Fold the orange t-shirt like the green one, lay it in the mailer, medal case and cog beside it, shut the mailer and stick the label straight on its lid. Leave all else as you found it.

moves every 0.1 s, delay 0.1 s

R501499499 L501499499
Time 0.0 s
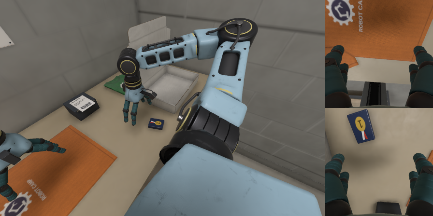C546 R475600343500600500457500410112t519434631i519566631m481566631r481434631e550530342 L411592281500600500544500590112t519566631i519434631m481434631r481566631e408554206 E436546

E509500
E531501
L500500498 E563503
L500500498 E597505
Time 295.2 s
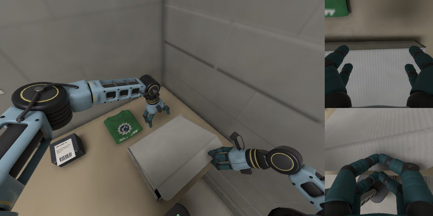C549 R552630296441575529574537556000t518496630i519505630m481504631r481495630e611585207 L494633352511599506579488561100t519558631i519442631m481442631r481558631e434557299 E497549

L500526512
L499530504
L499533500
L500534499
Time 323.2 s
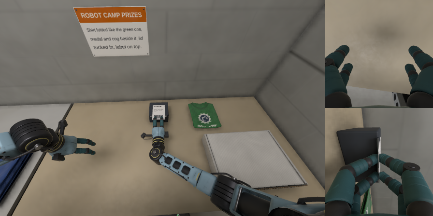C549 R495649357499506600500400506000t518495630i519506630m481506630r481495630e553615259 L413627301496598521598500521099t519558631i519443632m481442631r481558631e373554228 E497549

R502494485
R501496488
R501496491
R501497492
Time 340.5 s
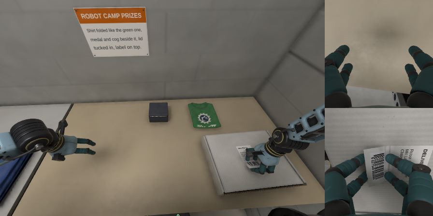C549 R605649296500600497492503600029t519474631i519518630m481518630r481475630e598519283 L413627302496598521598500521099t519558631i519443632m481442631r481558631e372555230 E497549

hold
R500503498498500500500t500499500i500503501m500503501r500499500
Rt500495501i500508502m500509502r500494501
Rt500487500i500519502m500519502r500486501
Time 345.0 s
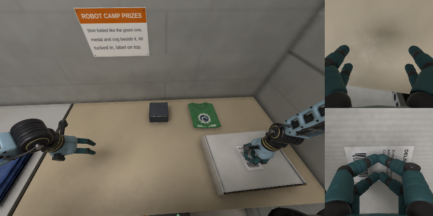C549 R604649304499600502491498600000t519493629i519505629m481506629r481494629e599521284 L413627302496598521598500521099t519558631i519443632m481442631r481558631e372555230 E497549

Rt500488502i500513502m500513502r500487502
R501503498t500485502i500516502m500515502r500485502
R501503498t500486502i500516502m500515502r500486502
Rt500487501i500514501m500513501r500487501
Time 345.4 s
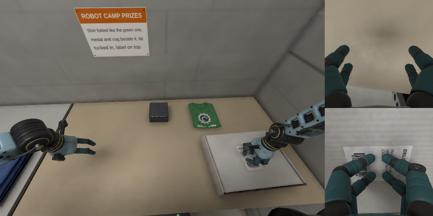C549 R604649304499600503491497600018t519482630i519517630m481517630r481483630e599520284 L413627302496598521598500521099t519558631i519443632m481442631r481558631e373555230 E497549

Rt500490501i500511501m500511501r500489501
Rt500491501i500509500r500490501
Rt500486501i500513500m500513500r500485501
Rt500478500i500520499m500520499r500477500
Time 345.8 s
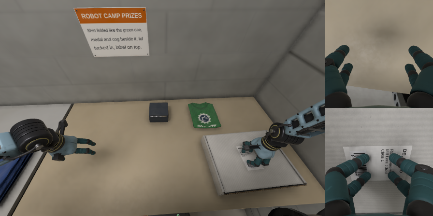C549 R604649304500600503491497600036t519475630i519528631m481527631r481476630e599520284 L413627302496598521598500521099t519558631i519443632m481442631r481558631e373554230 E497549

Rt500477500i500514500m500520499r500476500
Rt500481499i500504500m500508500r500479499
R501503497t500483498i500503500m500504500r500479498
Rt500489499i500507501m500504501r500479498
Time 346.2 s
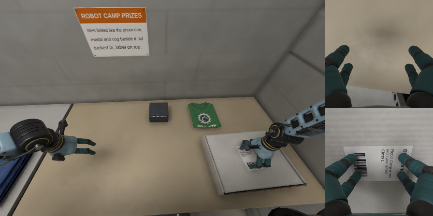C549 R604649304499600503491497600073t519451630i519541630m481543630r481453630e599520284 L413627301496598521598500521099t519558631i519443632m481442631r481558631e372555230 E497549

Rt500500501i500508501r500490499
Rt500507502i500508501r500504502
Ri500508500m500503500r500511502
Rt500503501i500503500m500499500r500507502
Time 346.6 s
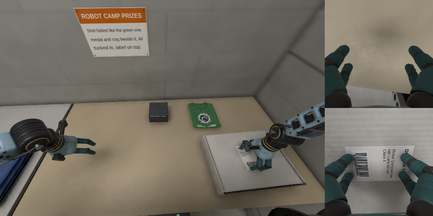C549 R604649304499600503491497600080t519450631i519546631m481546631r481447630e599520284 L413627302496598521598500521099t519558631i519443632m481442631r481558631e372555230 E497549

Rt500506501i500490500m500491500r500509502
Rt500511501i500482500m500485500r500513502
Rt500515500i500477498m500480499r500520501
hold
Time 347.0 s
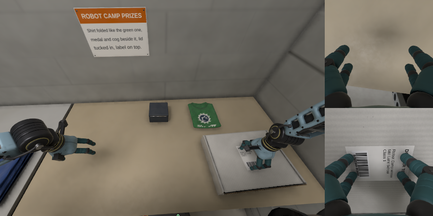C549 R604649304499600502491497600065t519456631i519537631m481536631r481453632e599520284 L413627302496598521598500521099t519558631i519443632m481442631r481558631e372555230 E497549

Rt500506500i500492499m500494500r500511500
Rt500498501i500504501m500504501r500502501
Rt500501500m500505501r500508499
Rt500506500i500497500m500498500r500508499
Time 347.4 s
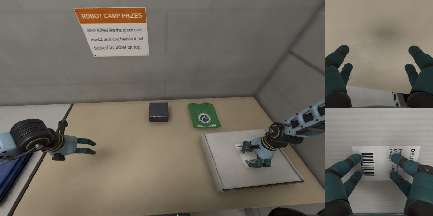C549 R605649304500600502491498600052t519462631i519530631m481529631r481459632e598520284 L413627302496598521598500521099t519558631i519443632m481442631r481558631e372554230 E497549

Rt500505500i500496500m500499500r500507499
Ri500496500m500499500r500505499
Rt500502500i500499500r500504500
Ri500501500m500499500r500503500
R500500501t500501500i500503500m500501500
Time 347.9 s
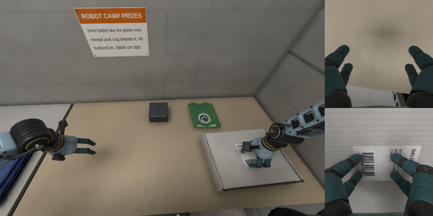C549 R604649304499600502491498600048t519464631i519527631m481530631r481460631e599520284 L413627302496598521598500521099t519558631i519443632m481442631r481558631e372555230 E497549

R500498501t500499500i500508501m500506501r500502500
R500495502t500497500i500512501m500510501r500501500
R500492502
R500492503t500496500i500508500m500508500r500499500
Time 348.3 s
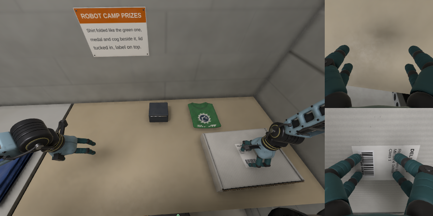C549 R604648304499600502491498600059t519462631i519537631m481537631r481461631e598519283 L413627301496598521598500521099t519558631i519443632m481442631r481558631e372554229 E497549

R499493505m500504500
R500497507
R500500507r500499500
R500504505
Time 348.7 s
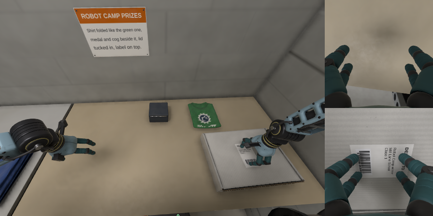C549 R604647306499600502491498600065t519459631i519541631m481541631r481460631e597518283 L413627301496598521598500521099t519558631i519443632m481442631r481558631e372555229 E497549

R500506502
R500507501
R500507499
R500506499
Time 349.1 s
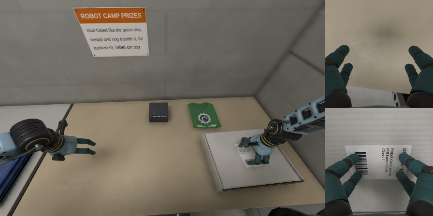C549 R604649307499600502491498600066t519459631i519541631m481541631r481460631e597520284 L413627301496598521598500521099t519558631i519443632m481442631r481558631e372555229 E497549

R500505499
Rr500499500
hold
hold
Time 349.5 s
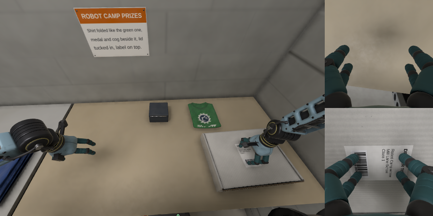C549 R604649307500600502491498600066t519459631i519541631m481541631r481459631e598521285 L413627302496598521598500521099t519558631i519443632m481442631r481558631e372554230 E497549

R500500499r500499500
R500496499t500499501i500501500m500502500r500498501
R500490498
R500484498501500500500t500494500i500506500m500507499r500493500
R500479498502497500500t500493500i500507500m500507500r500493500
R500476499502495500500i500507500
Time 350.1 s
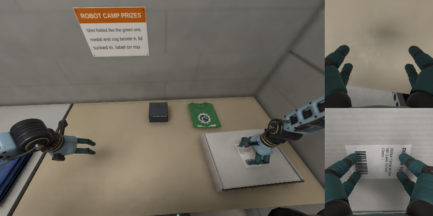C549 R604646307500600503491497600072t519456631i519543631m481544631r481456631e597517282 L413627301496598521598500521099t519558631i519443632m481442631r481558631e372554229 E497549

R500475499502492500500t500489500i500512500m500512500r500489500
R500475500502491500500t500494500i500507500m500507500r500494500
R500478501502490500500t500487500i500513500m500513500r500487500
R500481501502491500500t500494500i500507500m500507500r500493500
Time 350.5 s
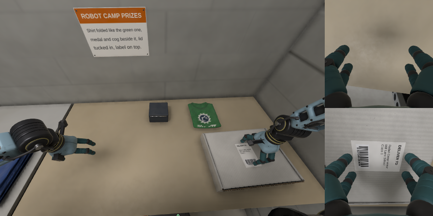C549 R604638307499600505483495598092t519446632i519554631m481554631r481446632e597511278 L413627301496598521598500521099t519558631i519443632m481442631r481558631e372554229 E497549

R500485501502492500500t500490500i500511500m500511500r500489500
R500488500501494499500t500494499r500493499
hold
R500496499
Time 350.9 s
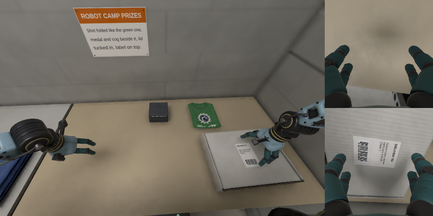C549 R604634308499600507475493597112t519435631i519565632m481565631r481435631e597508275 L413627301496598521598500521099t519558631i519443632m481442631r481558631e372555229 E497549

Rr500499500
hold
hold
R500498499 L500498499
R500493499e503495498 L500493499e500494501
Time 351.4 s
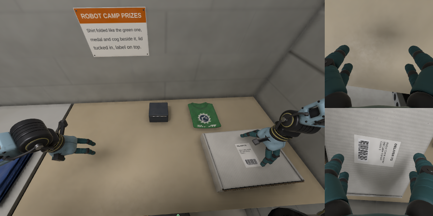C549 R604633308500600507474494596112t519434631i519566631m481566631r481434631e596508275 L413627301496598521598500521099t519558631i519443632m481442631r481558631e372554229 E497549

R500485499e503487498 L500485499e500486501
R500476500e503478498 L500476499e500477501
R500469499e500471498 L500469499e500472500
R500465499e499468497 L500465499e500470499
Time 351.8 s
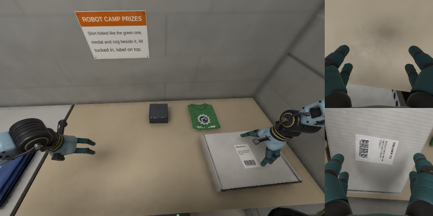C549 R604633308500600507474494596112t519434631i519566631m481566631r481434631e597508273 L413626302496598521598500521099t519558631i519443632m481442631r481558631e372555229 E497549

R500466499e499468498 L500466499e500471500
R500468499e500470499 L500468499e500471500
R501470499e500471501 L500470499e500471501
R501470499e500471500 L500470499e500470501
